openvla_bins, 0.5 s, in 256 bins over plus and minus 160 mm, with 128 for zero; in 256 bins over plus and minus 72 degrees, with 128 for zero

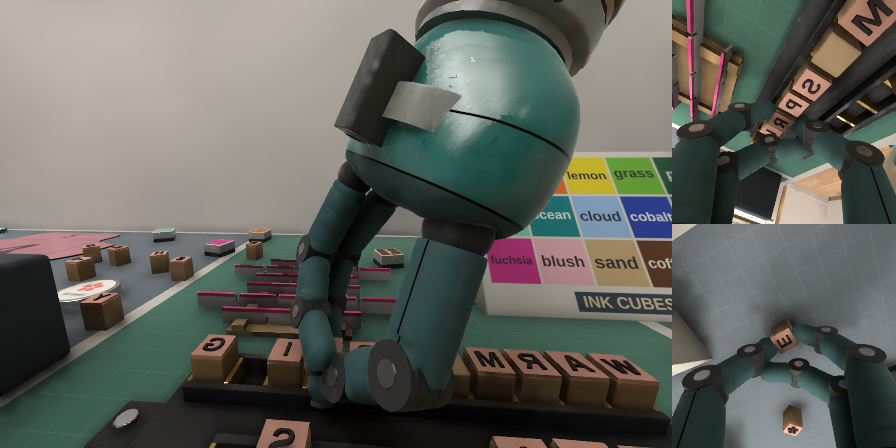R 558 26 371, -1 98 20, 89 9 -44, 0, tips 0 -14 145, 12 15 147, -12 -11 127. L -6 67 129, -42 87 24, 33 40 -86, 0, tips 0 13 146, 12 -15 145, -12 11 127. Base. Camera 124, 0 -98 -19

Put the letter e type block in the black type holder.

128 128 128 128 128 128 1 128 128 128 128 128 128 128 128 128 128 128 128 128 128 128 28 128 148 130 128 116 130 128 128 128 128 128 128
